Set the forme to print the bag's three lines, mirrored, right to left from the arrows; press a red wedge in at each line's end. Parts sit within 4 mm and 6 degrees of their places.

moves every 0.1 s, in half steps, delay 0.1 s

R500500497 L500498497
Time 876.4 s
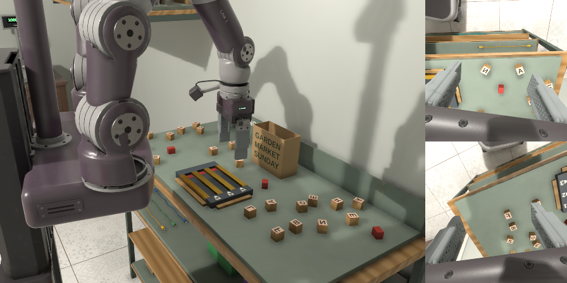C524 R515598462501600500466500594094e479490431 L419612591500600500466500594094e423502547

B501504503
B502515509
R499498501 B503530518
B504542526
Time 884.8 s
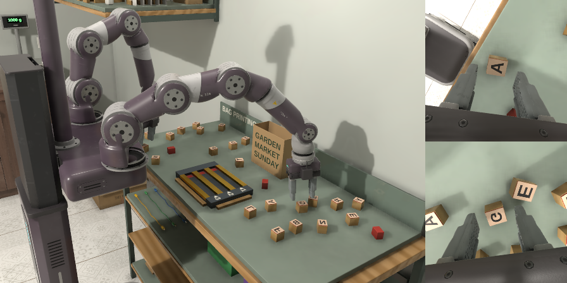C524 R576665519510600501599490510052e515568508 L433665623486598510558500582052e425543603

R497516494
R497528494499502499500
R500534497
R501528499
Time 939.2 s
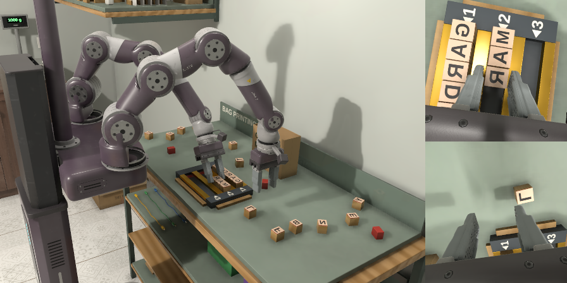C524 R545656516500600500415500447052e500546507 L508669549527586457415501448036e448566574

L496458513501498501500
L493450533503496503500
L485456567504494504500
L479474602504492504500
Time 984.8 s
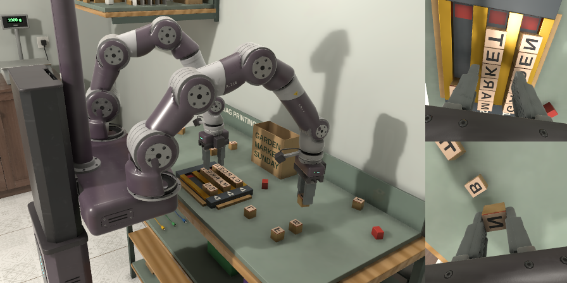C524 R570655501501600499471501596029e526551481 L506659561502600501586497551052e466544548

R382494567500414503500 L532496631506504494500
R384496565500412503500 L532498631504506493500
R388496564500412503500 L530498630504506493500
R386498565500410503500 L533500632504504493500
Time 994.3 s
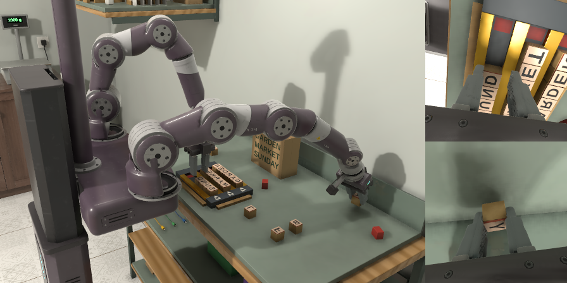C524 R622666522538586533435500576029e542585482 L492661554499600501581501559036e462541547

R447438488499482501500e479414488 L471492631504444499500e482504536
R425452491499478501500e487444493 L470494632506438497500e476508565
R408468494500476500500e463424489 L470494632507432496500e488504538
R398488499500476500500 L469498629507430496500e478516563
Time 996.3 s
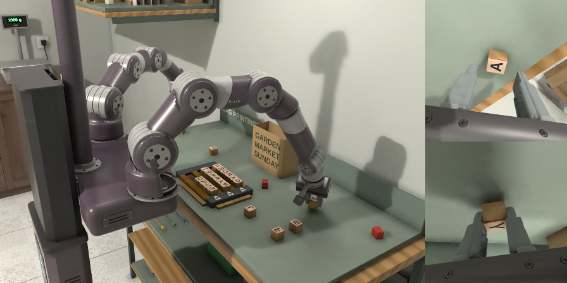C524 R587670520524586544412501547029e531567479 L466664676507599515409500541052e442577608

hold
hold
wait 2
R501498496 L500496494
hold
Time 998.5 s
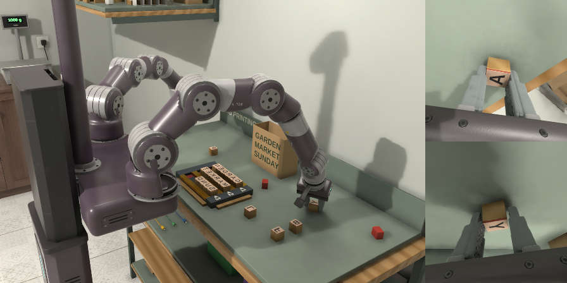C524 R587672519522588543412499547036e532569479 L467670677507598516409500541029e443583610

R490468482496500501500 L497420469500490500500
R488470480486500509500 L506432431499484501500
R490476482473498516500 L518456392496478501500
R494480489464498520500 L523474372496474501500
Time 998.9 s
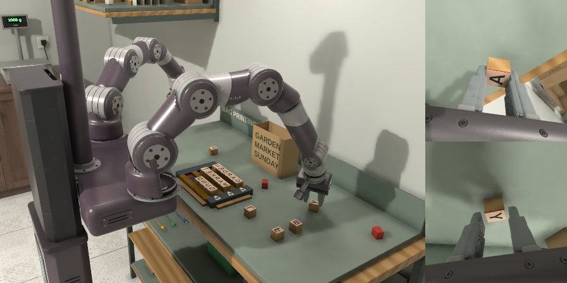C524 R585666516518591537412499547036e531563478 L467657667506598517405500532029e442567604

R499482496458498520500 L523484367496472501500
R504486501459500519500 L522490368497470500500
R507488507462500516516 L522494368497468500500
R507496510475500512500 L523496367496466501500
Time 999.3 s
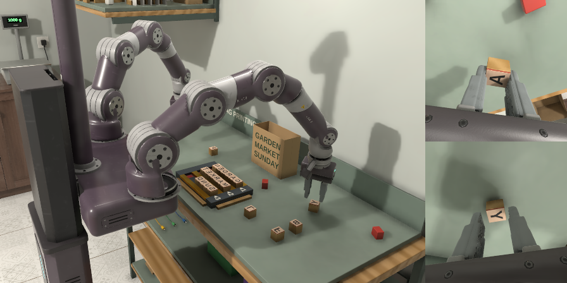C524 R585663516504599510411499546036e533562486 L473654640502598517401500511029e446551588

R506506511486500506500 L525496365496464501500
R503512506 L523496367497464500500
R500512500 L522498368500464500500
R499506499 L523500367500464500500
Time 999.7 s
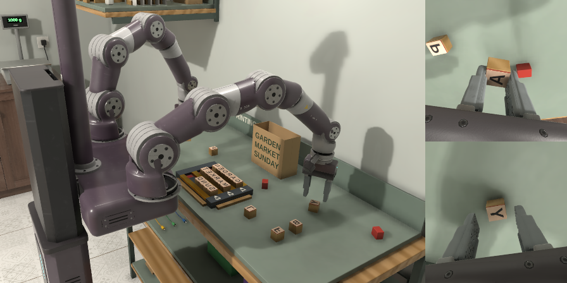C524 R587665518500600500411500547052e535569491 L478654612498599516401500485029e449543573

L523500367499466501500
L522502368497468500500
L522504368497470500500
L523504370500474500500
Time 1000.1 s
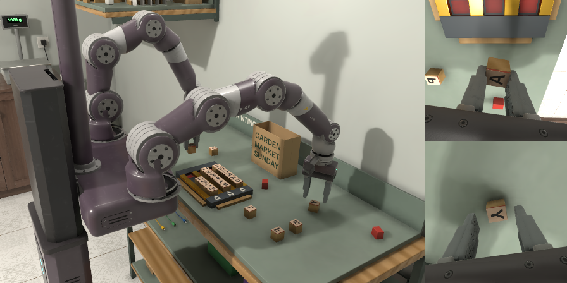C524 R587665518500600500411500546052e535570491 L483654584493598516408500461029e452540557

L522508374500478500500
L517522396499482499500
L510538429497488500500
L504544465497494500500
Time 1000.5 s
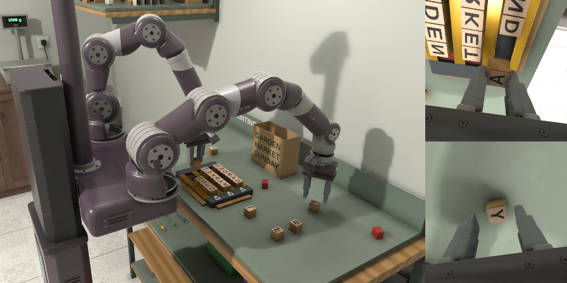C524 R587665517500600500411500546052e535570491 L488658560491598516415501448029e456542545

L501540487
R497498500 L499524499
hold
hold
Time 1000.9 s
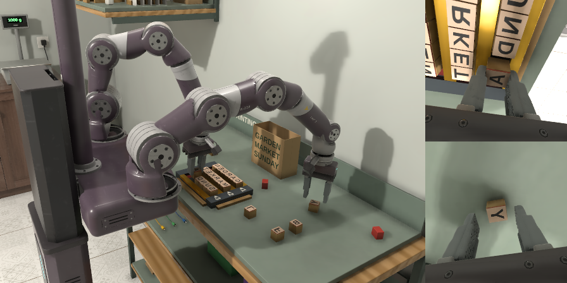C524 R587665518500600500411500546052e535570491 L489665557491598515415500447029e461547544

hold
hold
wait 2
R496498501 L497500500
hold
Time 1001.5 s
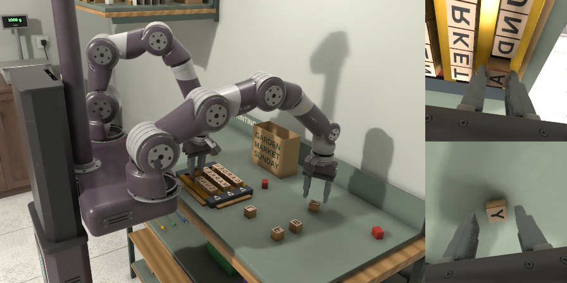C524 R587665518500600500411500546052e535570491 L489665557491598515415500447029e461547544

hold
hold
L497500494499498499500
R499498499500500500492 L498502490497498497500
R499506499 L498506490
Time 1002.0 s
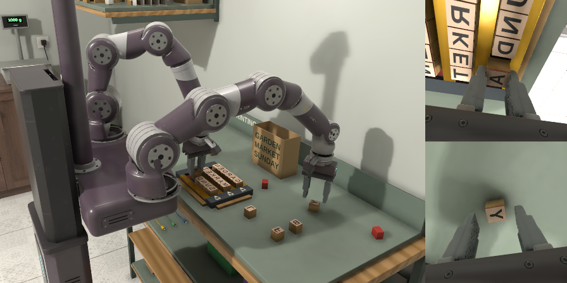C524 R586665518500600500411500546052e535570491 L488665557491599514416500446029e461547544

R499516499 L500510494
R499522499499502499500 L500514497
R499524499 L501514496
R497522500 L501510496
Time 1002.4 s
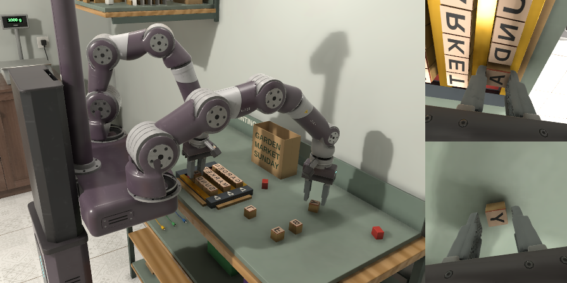C524 R586669517500600500412500547044e535572491 L489667556492599513416500446029e462549543

R497518500 L501506496
R499510501
R499506501500500500460 L499500499501500499510
R497502500500500500460 L499500499501500499507
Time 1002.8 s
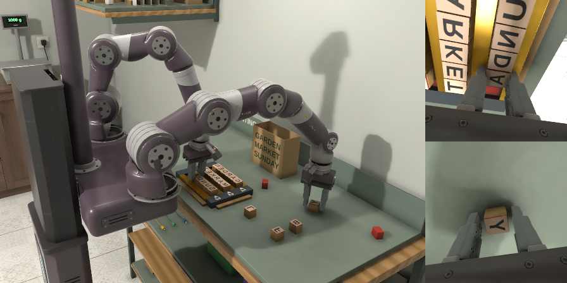C524 R587673518500600500412500547044e536575492 L489669555492599513416500446029e464550543

R497498497500500500461
R499498499
R499496499 L497496500
R497480500 L497482500
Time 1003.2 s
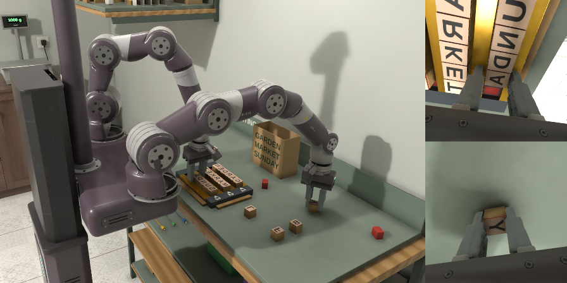C524 R587673518500600500412500547029e536576492 L489669555492599514416501446036e463550543

R496458501500502500500 L497464503497504500500
R490432504500512500500 L500450520496518501500
R476420510500524500500 L501448542494536503500
R435434526500538500500 L504464571490558504500
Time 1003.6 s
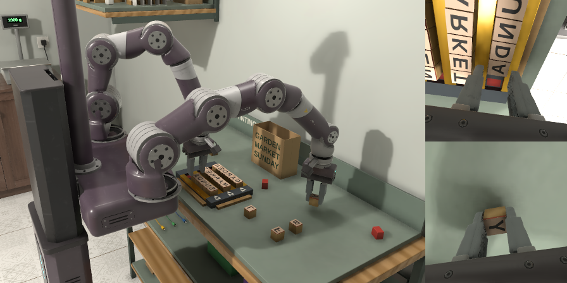C524 R586665518500600500414500550029e534570491 L489663556493599513413500451036e460545544

R397458545499552501500 L506482592489576506516
R378476554499562501500 L506492598489584503500
R374486556499570501500 L506496595490586502500
R372492554499576501500 L501496590492586500500
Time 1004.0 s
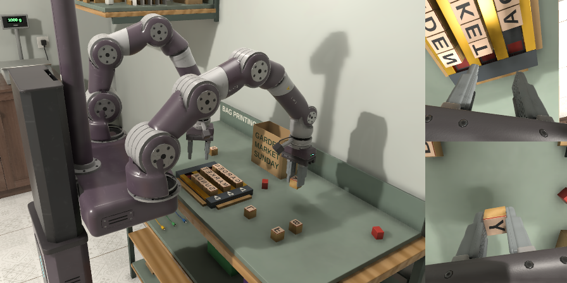C524 R568655526501600500437501578029e523554495 L491657574495600508400495501052e458542554

R371496553500580500500 L493496588492588500500
R371496553501582501500 L470496585493588499500
R374498553501584501500 L443498579493582499500
R374500553500584500500 L412496554496568499500
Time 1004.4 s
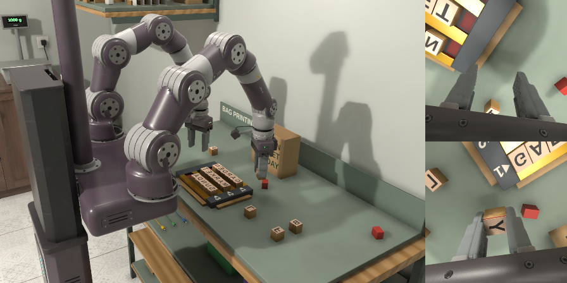C524 R541654538501600500491500600029e508547502 L488657593499600503421497561052e456543567

R374500553500580500500 L386496526499550499500
R374500553501578501500 L371494503500528500500
R374502553501574501500 L371494489
R375504554501566501500 L385496483
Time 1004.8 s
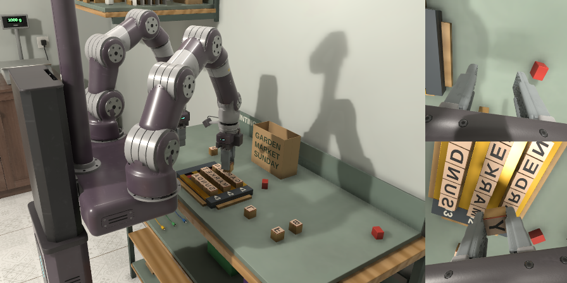C524 R514654550501600499549500587029e493545509 L466656601501600500450500587052e444540571

R381510551501558501500 L405498483
R403526540501544501500 L430498486
R431540528501530501500 L452498489
R463546515501516501500 L474500492
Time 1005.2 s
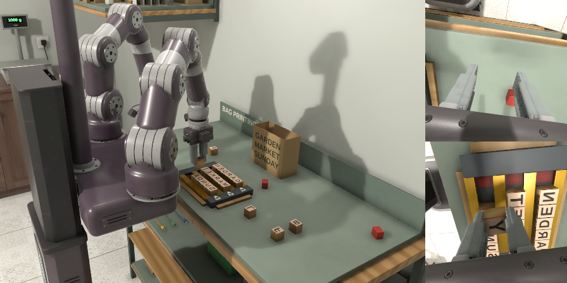C524 R489657561501600499581500559029e480548516 L446655598501600500450500587052e433536570

R489540503 L493500496500500500500
R499524499
hold
hold
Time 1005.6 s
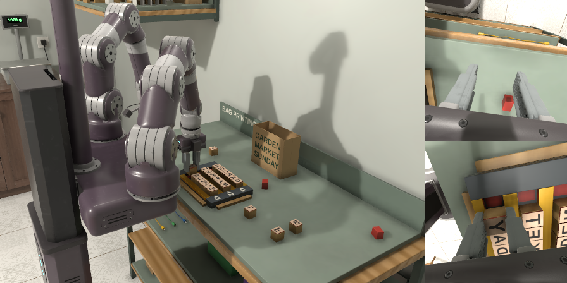C524 R485665563500600500585500553029e478553521 L443656598501600500450500587052e431536569

hold
hold
R500500497
R501500496 L501496496
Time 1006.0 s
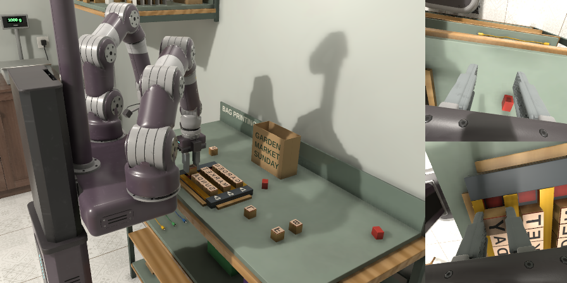C524 R485665563500600500585500553029e478553521 L442656598500600500450500587052e431536569

hold
hold
hold
R501500493503500500500
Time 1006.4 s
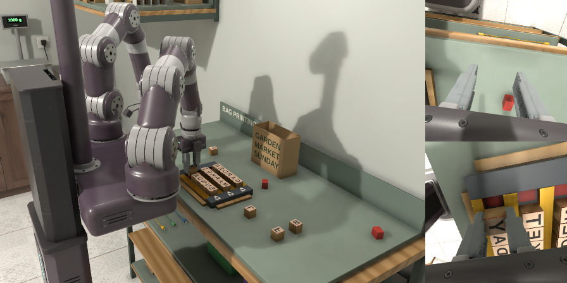C524 R485665563500600500585500553029e478553521 L443655597500600500450500587052e431536569

R501502487506502500500
R501506490
R500508494
R501512496
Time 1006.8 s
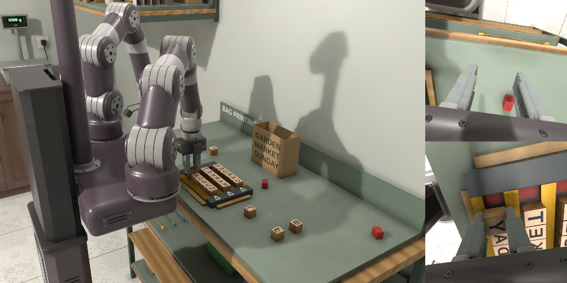C524 R485667561500600502585499553029e478553520 L443655597500600500450500587052e431536569

R503512494
R504512493
R503508491
hold
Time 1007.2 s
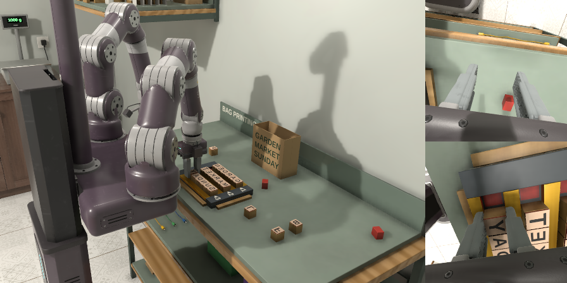C524 R486670561500600502585499553029e479555521 L443655597500600500450500587052e431536569

R500500497501500501510
R499498499501500501507
R500494497
R500480497 L508500497
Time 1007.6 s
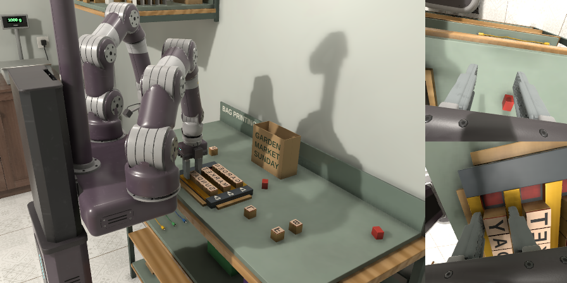C524 R486670560499600502585499553036e479555521 L443655597500600500450500587052e431536569

R503464497500498500500 L521500495500502500500
R518452487500496497500 L537498494500504500500
R543452472500492497500 L549498495500506500500
R576466456499486496500 L564500495500508500500
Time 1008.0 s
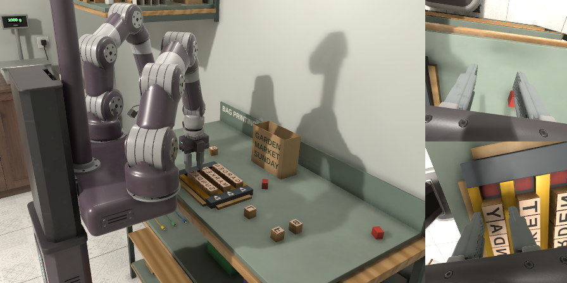C524 R489662559501600503584498554036e480550518 L448656597500600500452500588052e434536569

R601482442500482494516 L575500495500508500500
R611492435500478492500 L585500493501510499500
R615494433498474490500 L592500492501514499500
R615496433498472490500 L593502490500516500500
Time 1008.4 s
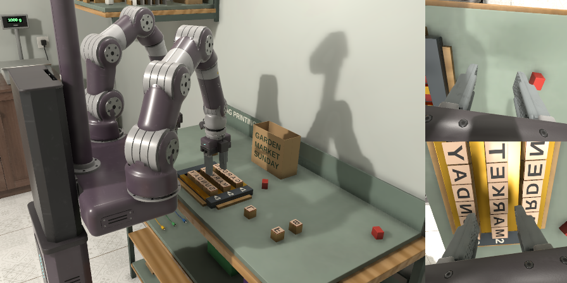C524 R510658547504600503575495566052e490544509 L465656596499600500458499591052e442538569

R616498432498470490500 L595502489499516499500
R616496432497468489500 L595500486500518497500
R616496435496468487500 L593500482500518497500
R616498435496468487500 L592500477500518497500
